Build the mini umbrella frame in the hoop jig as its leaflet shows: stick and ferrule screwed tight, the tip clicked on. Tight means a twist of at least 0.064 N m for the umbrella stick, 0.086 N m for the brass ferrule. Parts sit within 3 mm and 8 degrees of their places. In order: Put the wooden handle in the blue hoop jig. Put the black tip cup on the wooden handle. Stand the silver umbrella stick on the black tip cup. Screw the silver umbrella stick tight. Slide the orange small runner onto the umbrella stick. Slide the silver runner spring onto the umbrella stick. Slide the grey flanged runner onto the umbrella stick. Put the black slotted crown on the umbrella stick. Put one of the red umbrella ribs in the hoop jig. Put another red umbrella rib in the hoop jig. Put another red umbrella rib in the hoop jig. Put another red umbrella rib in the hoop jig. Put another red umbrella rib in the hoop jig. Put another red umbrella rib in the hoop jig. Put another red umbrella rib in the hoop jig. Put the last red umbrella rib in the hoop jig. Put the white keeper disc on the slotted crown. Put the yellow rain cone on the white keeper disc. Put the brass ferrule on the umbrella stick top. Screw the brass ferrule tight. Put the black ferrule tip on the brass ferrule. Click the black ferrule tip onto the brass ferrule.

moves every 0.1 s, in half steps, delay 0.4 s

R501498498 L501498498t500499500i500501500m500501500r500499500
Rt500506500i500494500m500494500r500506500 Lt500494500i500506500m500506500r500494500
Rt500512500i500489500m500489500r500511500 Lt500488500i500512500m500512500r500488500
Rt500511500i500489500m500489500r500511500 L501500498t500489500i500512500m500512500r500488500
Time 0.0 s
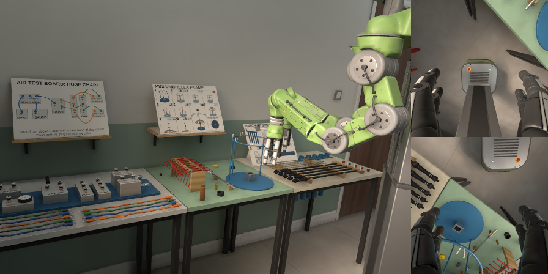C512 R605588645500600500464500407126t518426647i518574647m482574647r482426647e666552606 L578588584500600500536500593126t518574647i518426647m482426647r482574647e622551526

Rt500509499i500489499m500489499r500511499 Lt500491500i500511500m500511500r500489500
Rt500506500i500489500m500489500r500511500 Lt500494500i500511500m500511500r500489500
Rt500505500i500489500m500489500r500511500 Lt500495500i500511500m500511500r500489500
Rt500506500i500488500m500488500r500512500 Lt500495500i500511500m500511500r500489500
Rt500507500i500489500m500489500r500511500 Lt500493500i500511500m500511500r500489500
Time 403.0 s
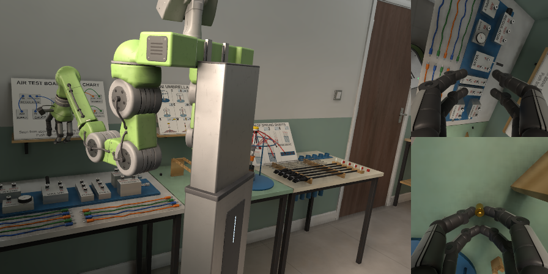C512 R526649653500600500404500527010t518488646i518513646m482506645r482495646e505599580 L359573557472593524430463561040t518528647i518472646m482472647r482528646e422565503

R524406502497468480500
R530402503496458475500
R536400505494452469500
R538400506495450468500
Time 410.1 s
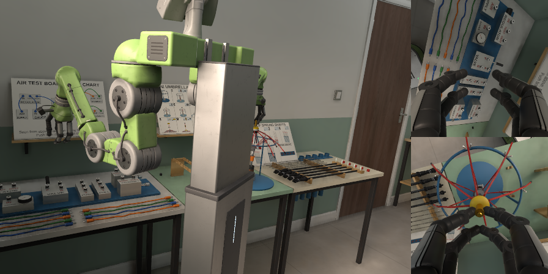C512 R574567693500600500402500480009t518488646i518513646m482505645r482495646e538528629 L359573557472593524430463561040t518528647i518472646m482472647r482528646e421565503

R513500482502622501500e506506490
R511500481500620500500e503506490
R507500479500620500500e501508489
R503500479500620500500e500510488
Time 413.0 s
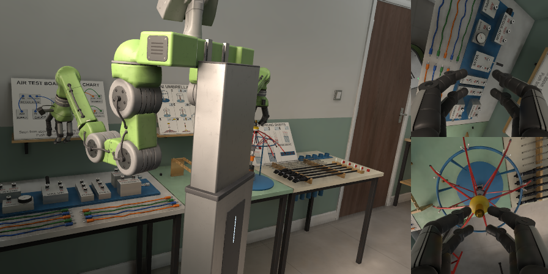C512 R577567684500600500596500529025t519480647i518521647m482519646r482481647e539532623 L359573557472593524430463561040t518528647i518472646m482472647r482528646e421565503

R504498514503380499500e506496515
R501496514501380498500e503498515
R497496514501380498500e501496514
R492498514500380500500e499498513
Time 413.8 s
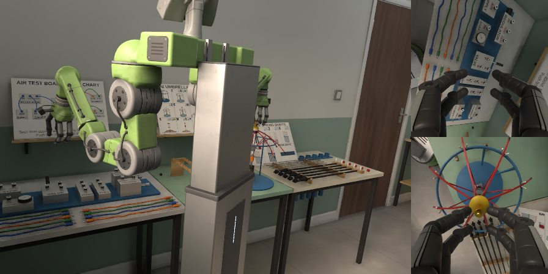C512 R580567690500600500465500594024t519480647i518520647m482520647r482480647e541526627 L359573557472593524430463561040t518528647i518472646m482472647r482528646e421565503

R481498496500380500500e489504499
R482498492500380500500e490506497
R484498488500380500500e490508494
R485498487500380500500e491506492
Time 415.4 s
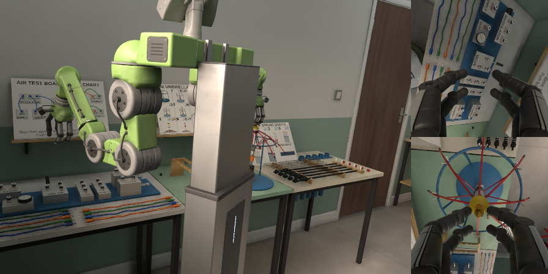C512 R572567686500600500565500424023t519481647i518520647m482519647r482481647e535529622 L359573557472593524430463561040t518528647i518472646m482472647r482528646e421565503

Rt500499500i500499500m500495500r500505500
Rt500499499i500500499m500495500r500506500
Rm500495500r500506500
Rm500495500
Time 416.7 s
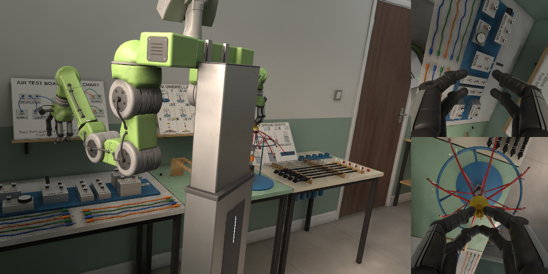C512 R572567685500600500574500433009t519488646i518512646m482505645r482495646e535529622 L359573557472593524430463561040t518528647i518472646m482472647r482528646e421565503

R500498516502622501500e505496516
R506498515502624501500e507496516
R509498512500624500500e507494516
R512498511500624500500e510492515
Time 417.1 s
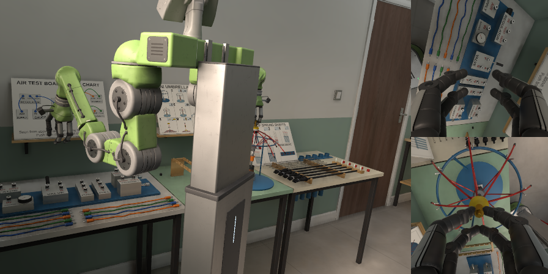C512 R571567688500600500525500403009t519488646i518512646m482505645r482495646e536531624 L359573557472593524430463561040t518528647i518472646m482472647r482528646e421565503

R516498509500622500500e511496513
R518498505500622500500e511496509
R519498499500622500500e510496506
R519498495501624498500e511500501
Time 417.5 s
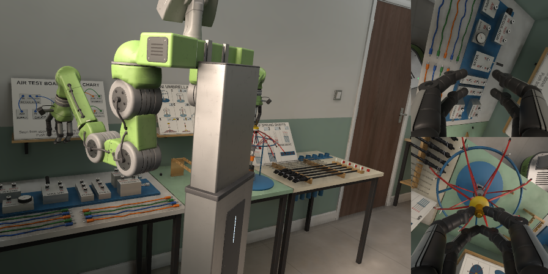C512 R572567691500600500440500420009t519488646i518512646m482505645r482495646e537529627 L359573557472593524430463561040t518528647i518472646m482472647r482528646e421565503

R519498490501624498500e510502499
R519498488502624501500e511502497
R515498486502622501500e508500493
R512498484500622500500e504502493
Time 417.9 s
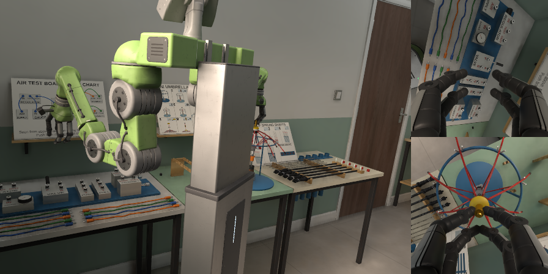C512 R575567693500600500401499485009t519488646i518512646m482505645r482495646e539528629 L359573557472593524430463561040t518528647i518472646m482472647r482528646e421565503

R509498480500622500500e503504490
R504498477500624500500e501508489
R499498477500624500500e498506487
R497498477499624502500e495506488
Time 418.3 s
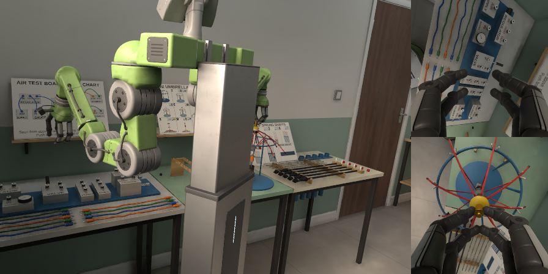C512 R578567692500600500427499568009t519488646i518512646m482505645r482495646e541528628 L359573557472593524430463561040t518528647i518472646m482472647r482528646e421565503

R493500480499622502500e495506488
R489500482500622500500e493508489
R486498485500622500500e489510491
R484498488500616500500
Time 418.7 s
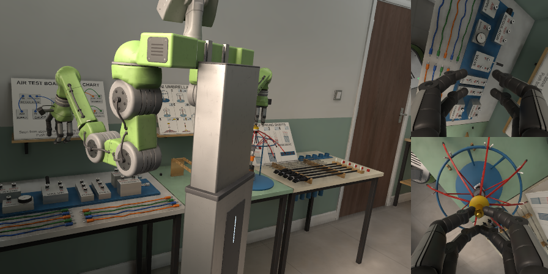C512 R580567688500600500519500598009t519488646i518512646m482505645r482495646e541529626 L359573557472593524430463561040t518528647i518472646m482472647r482528646e421565503

R488498493499574502500
hold
R502498497
hold
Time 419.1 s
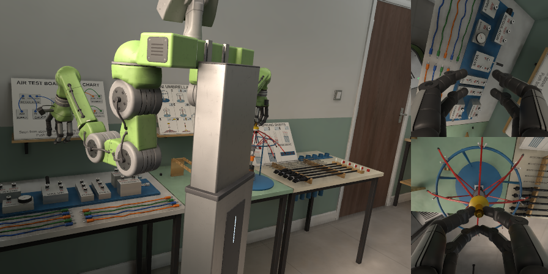C512 R578567685500600500588500547009t519488646i518512646m482505645r482495646e539531623 L359573557472593524430463561040t518528647i518472646m482472647r482528646e421565503

hold
hold
Rt500514494i500482492m500484491r500517491
Rt500505499i500493498m500494498r500506498
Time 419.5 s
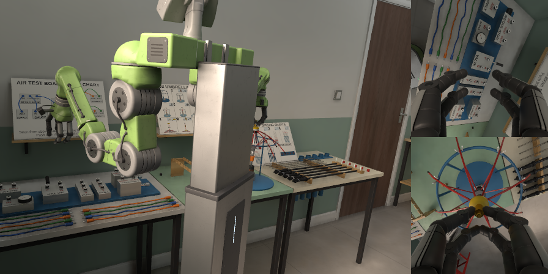C512 R576567684500600500599500516009t519488646i518512646m482505645r482495646e538532623 L359573557472593524430463561040t518528647i518472646m482472647r482528646e421565503

Rt500499500i500501500m500501500r500499500
Rt500499500i500501500m500501500
Rt500498499i500502499m500501499r500498499
Rt500498499i500502499m500502499r500498499
Rt500495500i500505500m500507500r500493500
Rt500493500i500507500m500511501r500488501
Rt500496500i500504501m500510501
Rt500499500m500507501
R502498497501492498500
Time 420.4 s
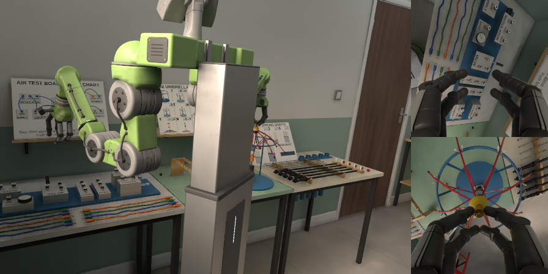C512 R576567684500600500599500517014t519485646i518515646m482508645r482492646e538532623 L359573557472593524430463561040t518528647i518472646m482472647r482528646e421565503

R507498499501452498500
R512498502500406500500
R515498506502384501500
R515498511502378501500
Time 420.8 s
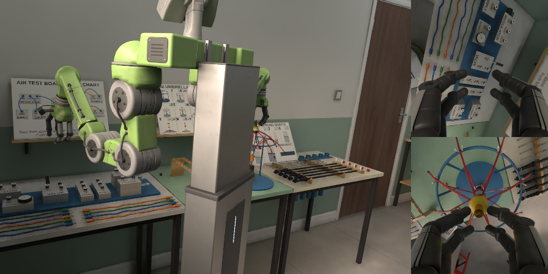C512 R576567684500600500599500517025t519479646i518520647m482518646r482481647e538532623 L359573557472593524430463561040t518528647i518472646m482472647r482528646e421565503

R511498513500378500500e507478511
R506498513501378498500e506488515
R503498515503378499500e504496514
R498498515501378498500e503496515
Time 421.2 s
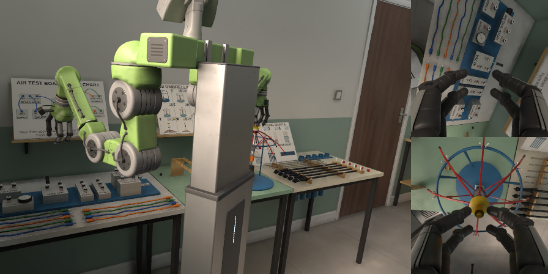C512 R578567685500600500574500567024t519480646i518520647m482520647r482480647e539530623 L359573557472593524430463561040t518528647i518472646m482472647r482528646e421565503

R494496515500378500500e501494514
R491498511500378500500e498496512
R488498509503378499500e495498509
R484498507503378499500e493502505
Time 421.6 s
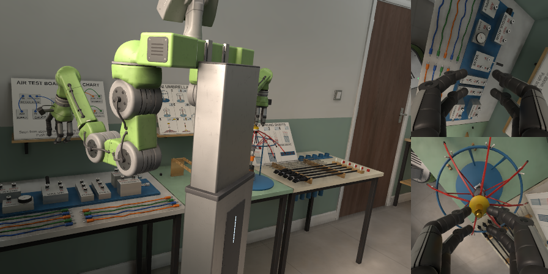C512 R580568689500600500494500600024t519480646i518520647m482520647r482480647e541526626 L359573557472593524430463561040t518528647i518472646m482472647r482528646e421565503

R482498504500378500500e491502504
R482496499500378500500e490504501
R482496495500380500500e489508499
R483498490501378498500e490510494
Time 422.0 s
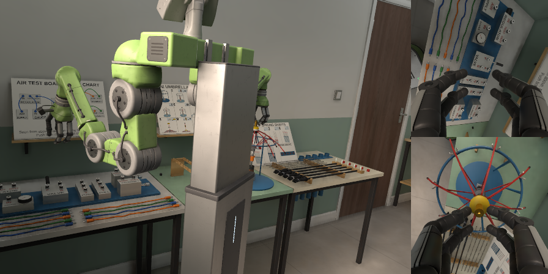C512 R578567692500600500426500567024t519480646i518520647m482520647r482480647e540525628 L359573557472593524430463561040t518528647i518472646m482472647r482528646e421565503

R485498487500378500500e489508491
R487498483500378500500e492506491
R490498481500378500500e493506489
R493500480500378500500e494506487
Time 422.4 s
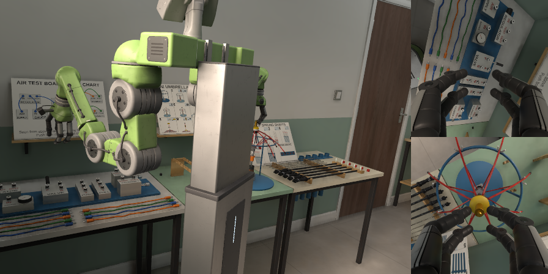C512 R574567693500600500403500474024t519480646i518520647m482520647r482480647e538526628 L359573557472593524430463561040t518528647i518472646m482472647r482528646e421565503

R498498478500378500500e496506486
R501498478500378500500e500508488 Le499498502
R506498478500378500500e500504488
R509498480500386500500t500503500i500496500m500497500r500503500e503498490
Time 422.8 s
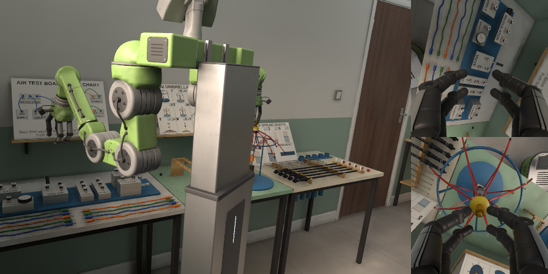C512 R571567691500600500459500409024t519480646i518520647m482520647r482480647e536528626 L359573557472593524430463561040t518528647i518472646m482472647r482528646e421565503

R508500486500426500500t500505500i500494500m500495500r500505500e503496495
R504498493500472500500m500495500r500505500e502498501
Rt500505500i500494500m500495500r500505500e502500504
Rt500505500i500494500m500495500r500505500
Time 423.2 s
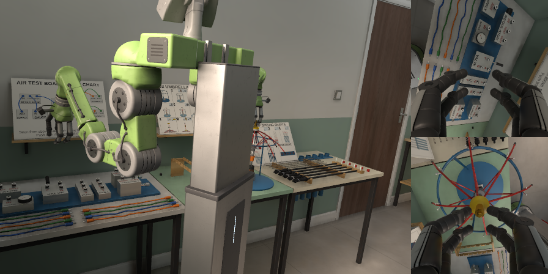C512 R571567687500600501545501411024t519480646i518520647m482520647r482480647e535529623 L359573557472593524430463561040t518528647i518472646m482472647r482528646e421565503

Rt500502500i500497500m500495500r500505500
Rt500499500i500499499m500495500r500506500
Rm500495500r500506500
R501500498m500495500r500506500
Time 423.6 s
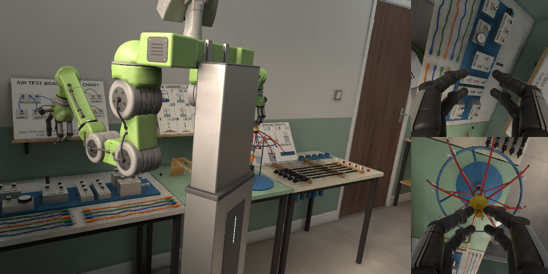C512 R572567685500600500572500430014t519485647i518515647m482515647r482485647e535529622 L359573557472593524430463561040t518528647i518472646m482472647r482528646e421565503

Rt500502499i500497499m500499499r500502499
Rt500509497i500489496m500491495r500509495
Rt500515494i500480491m500482490r500517490
Rt500518492i500474487m500477487r500522487
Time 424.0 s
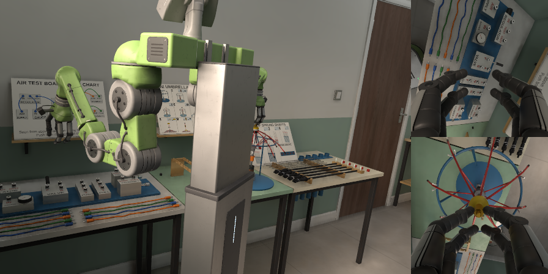C512 R572567685500600500571500430013t519485647i518514647m482509647r482491647e535529622 L359573557472593524430463561040t518528647i518472646m482472647r482528646e421565503

hold
R499496497500508500500
R496496502500550500500
R493498508500594500500
R493498512500616500500
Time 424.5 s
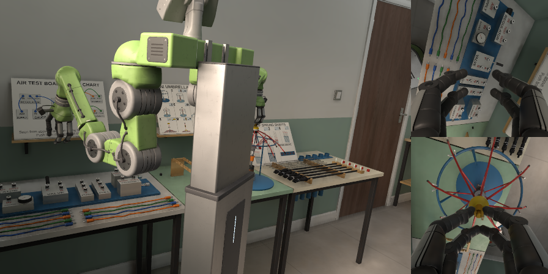C512 R572567686500600500571500430009t519487646i518512646m482505645r482495645e535529622 L359573557472593524430463561040t518528647i518472646m482472647r482528646e421565503

R496498516500622500500e502502517
R500498516500624500500e505492516
R506496515500624500500e506492515
R509496512500622500500e507494516
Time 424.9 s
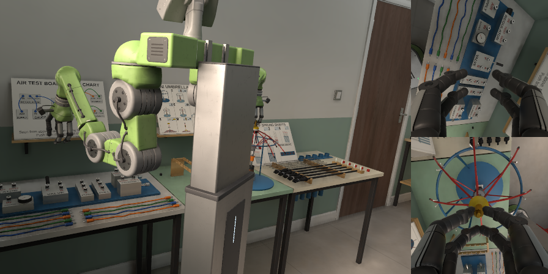C512 R571567687500600500533500406009t519487646i518512646m482505645r482495645e536530623 L359573557472593524430463561040t518528647i518472646m482472647r482528646e421565503

R513498510500622500500e509492512
R517498507500622500500e510494510
R519498504500624500500e511494509
R519496499501624498500e510496506
